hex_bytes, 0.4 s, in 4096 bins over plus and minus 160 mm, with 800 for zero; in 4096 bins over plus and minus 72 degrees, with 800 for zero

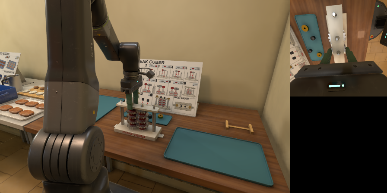R -56 310 691, 0 100 0, -40 0 -92, 46. Base. Camera 443, 0 37 93, 100 1 0

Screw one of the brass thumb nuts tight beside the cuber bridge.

7CF7A86D27FE7FE7CD95B800800800
